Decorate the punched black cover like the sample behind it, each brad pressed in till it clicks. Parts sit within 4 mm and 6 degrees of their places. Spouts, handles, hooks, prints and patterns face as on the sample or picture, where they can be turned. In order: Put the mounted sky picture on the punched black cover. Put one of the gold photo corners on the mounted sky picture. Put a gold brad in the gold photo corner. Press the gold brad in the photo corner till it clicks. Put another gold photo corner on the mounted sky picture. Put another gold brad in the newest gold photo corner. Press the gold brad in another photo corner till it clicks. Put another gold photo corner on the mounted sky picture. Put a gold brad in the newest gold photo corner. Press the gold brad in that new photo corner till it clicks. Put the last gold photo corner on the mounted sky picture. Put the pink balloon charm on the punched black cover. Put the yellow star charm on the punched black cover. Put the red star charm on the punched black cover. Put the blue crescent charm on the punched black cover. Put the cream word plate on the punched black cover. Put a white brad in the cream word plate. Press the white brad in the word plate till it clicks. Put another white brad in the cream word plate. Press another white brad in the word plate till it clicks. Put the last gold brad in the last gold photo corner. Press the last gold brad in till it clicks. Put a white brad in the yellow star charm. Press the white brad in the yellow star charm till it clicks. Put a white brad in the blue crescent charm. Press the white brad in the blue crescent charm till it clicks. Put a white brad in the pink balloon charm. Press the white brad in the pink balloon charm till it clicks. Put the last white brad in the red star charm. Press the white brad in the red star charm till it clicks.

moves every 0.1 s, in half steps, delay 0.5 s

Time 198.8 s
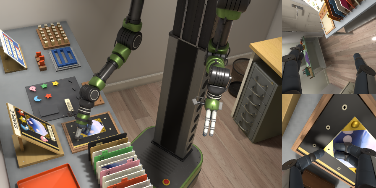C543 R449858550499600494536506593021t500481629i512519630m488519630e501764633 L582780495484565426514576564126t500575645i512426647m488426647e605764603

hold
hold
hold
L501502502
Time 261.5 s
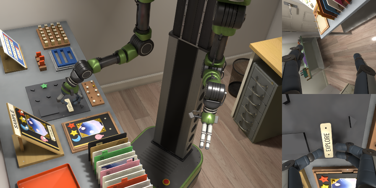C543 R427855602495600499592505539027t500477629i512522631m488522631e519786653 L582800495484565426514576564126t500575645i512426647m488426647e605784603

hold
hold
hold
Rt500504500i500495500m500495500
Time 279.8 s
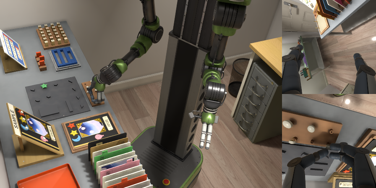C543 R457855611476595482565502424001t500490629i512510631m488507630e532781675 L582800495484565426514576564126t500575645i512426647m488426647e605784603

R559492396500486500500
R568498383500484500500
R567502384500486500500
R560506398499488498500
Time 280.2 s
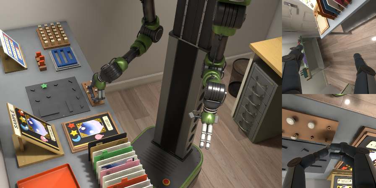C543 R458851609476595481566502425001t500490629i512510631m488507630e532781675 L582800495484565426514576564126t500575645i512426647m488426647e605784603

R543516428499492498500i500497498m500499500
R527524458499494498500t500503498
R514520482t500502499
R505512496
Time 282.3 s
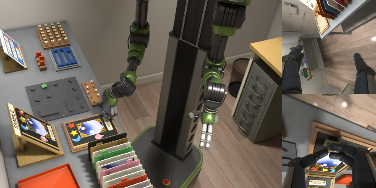C543 R474854581479595479575502434001t500490629i512510631m488507630e516785665 L582800495484565426514576564126t500575645i512426647m488426647e605784603

R501506502
hold
hold
hold
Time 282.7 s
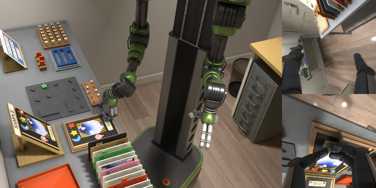C543 R474855581479595479575502434001t500490629i512510631m488507630e516785664 L582800495484565426514576564126t500575645i512426647m488426647e605784603

Ri500498500
Rt500501500i500499500
Rt500499500i500501500m500501500
Rt500498500i500503500m500503500
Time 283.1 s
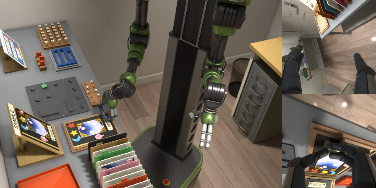C543 R474856581479595479575502434001t500490629i512510631m488507630e516785664 L582800495484565426514576564126t500575645i512426647m488426647e605784603

Rt500496500i500504500m500504500
Rt500496500m500506501
Rt500497500
hold
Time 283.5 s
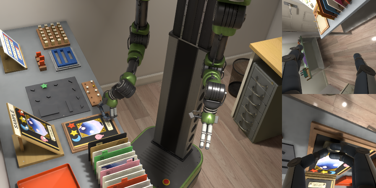C543 R474856581479595479575502434001t500490630i512510631m488507630e516785664 L582800495484565426514576564126t500575645i512426647m488426647e605784603

Ri500500499m500502500
R498496501506500493500m500501500
R500492500512500488500
R501488497519500480500
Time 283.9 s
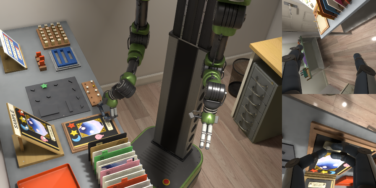C543 R474856581479595479575502434009t500486630i512514631m488511630e516785664 L582800495484565426514576564126t500575645i512426647m488426647e605784603

R507490497525500477500
R514494491527500474500
R518498491527500474500
R517502494519500480500
R511506499
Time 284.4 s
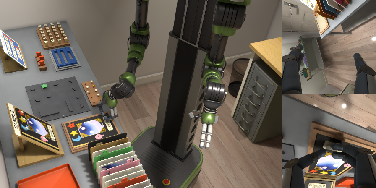C543 R474856581482596481575501434011t500485630i512514630m488514630e516786663 L582800495484565426514576564126t500575645i512426647m488426647e605784603

R504514503505500496500
R499520507
R499526507
R499532507
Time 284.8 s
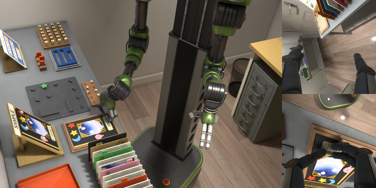C543 R476855580495600495575500434011t500485630i512514630m488514630e514787654 L582800495484565426514576564126t500575645i512426647m488426647e605784603

R499534507t500497503
R500534504t500495505
Rt500493508
Rt500491510
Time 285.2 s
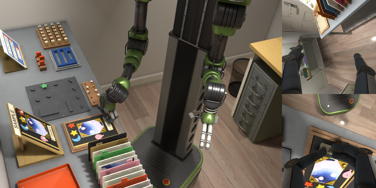C543 R477856580500600500575500434010t500486628i512514630m488514630e513787651 L582800495483565426514576564126t500575645i512426647m488426647e605784603

Rt500489512
Rt500488513
Rt500486514
Rt500485515
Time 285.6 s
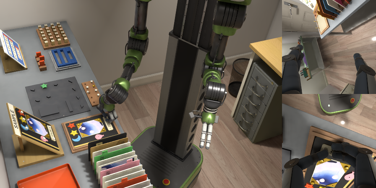C543 R477858581499600500575501434006t500490622i512514630m488514630e513786650 L582800495483565426514576563126t500575645i512426647m488426647e605784603

Rt500484515
hold
R503526501
R504516500t500484513
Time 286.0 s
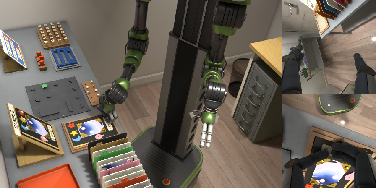C543 R476858581499600500575501434006t500491623i512514630m488514630e513787650 L583800495483565426514576563126t500575645i512426647m488426647e605784603

R504504500t500483513
R504492498
R503484501
R498476505t500486507
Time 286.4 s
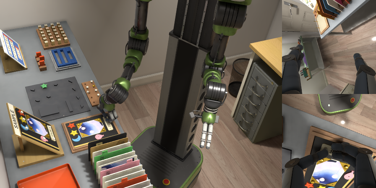C543 R477857581499600500575501434007t500490625i512514630m488514630e513787650 L583800495483565426513576563126t500575645i512426647m488426647e605784603

R492476521498506501500
R485478543495514503500t500500498
R476484571493528508500t500509493
R468492600489544514500t500511493
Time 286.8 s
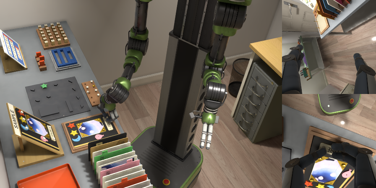C543 R478855580499600500575501434012t500484632i512514630m488514630e513787650 L583800495483565426514576564126t500575645i512426647m488426647e605784603

R460496621487558519500t500508495
R455500634485572525500
R453500640489576528500
R453500640491576528500
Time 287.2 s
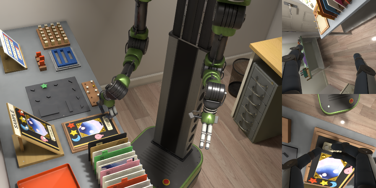C543 R476852583499600499572500431022t500475636i512514630m488514630e514787653 L582800495484565426514576564126t500575645i512426647m488426647e605785602

R459508624495566527500
R468520600497552521500
R477530568501534515500
R488534539502518508500
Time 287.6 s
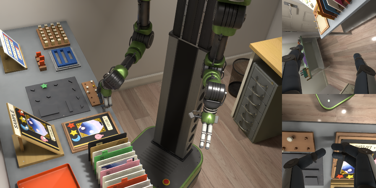C543 R469851602487599494546500411012t500484630i512514630m488514630e520785665 L582800495483565426514576564126t500575645i512426647m488426647e605784603

R494528516
R498518505
hold
hold
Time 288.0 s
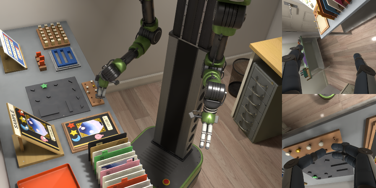C543 R462853621472596497512501401012t500484630i512514630m488514630e530782673 L582800495483565426514576564126t500575645i512426647m488426647e605784603

hold
hold
hold
hold
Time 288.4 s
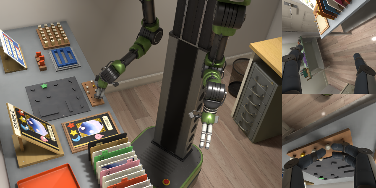C543 R461857625470595500506502400012t500484630i512514630m488514630e531782672 L582800495484565426514576564126t500575645i512426647m488426647e605784603

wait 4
R502502499
hold
hold
R500500500
hold
hold
hold
R499500503500502500500t500505499i500496500m500496500
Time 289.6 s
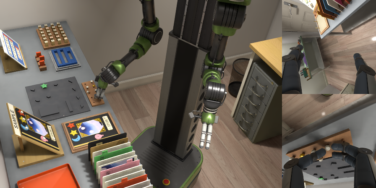C543 R461857624470595500506502400012t500484630i512514630m488514630e531782672 L582800495484565426514576564126t500575645i512426647m488426647e605784603

R500500504i500495500m500495500
Rt500505500
Rt500499500i500495500m500495500
Ri500500499m500495500
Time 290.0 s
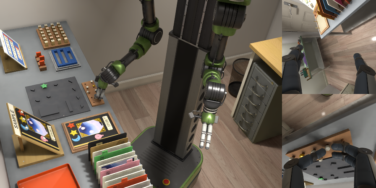C543 R461857624470595500506502400012t500484630i512514630m488514630e531782672 L582800495484565426514576564126t500575645i512426647m488426647e605784603

Rt500500499i500499499m500498500
Rt500504498i500499499m500500499
Rt500505498i500498499
R500498500t500503499
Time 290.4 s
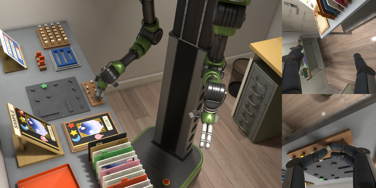C543 R461857625470595500506502400005t500488630i512511631m488510630e531782672 L582800495484565426514576564126t500575645i512426647m488426647e605784603

R500494500
R500494500
R501492502
hold
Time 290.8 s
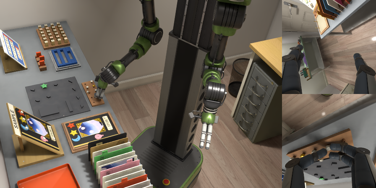C543 R461857625470595500506502400003t500488629i512510631m488506630e531782672 L582800495484565426514576564126t500575645i512426647m488426647e605784603

hold
hold
R500500500
hold
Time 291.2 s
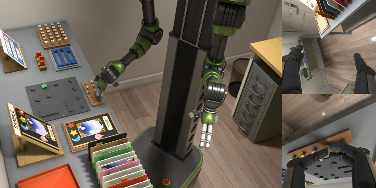C543 R461857625470595500506502400002t500490628i512510631m488507630e531782672 L582800495484565426514576564126t500575645i512426647m488426647e605784603

hold
R500496500
R500490500
R501482502
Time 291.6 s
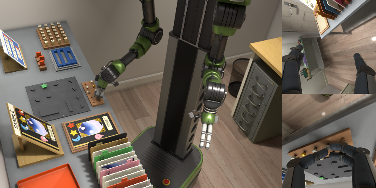C543 R461856625470595500506502400002t500490629i512510631m488507630e531782672 L582800495484565426514576564126t500575645i512426647m488426647e605784603

R502476499
R504470494500496500500
R507468481500492500500
R516474455500482500500t500502499
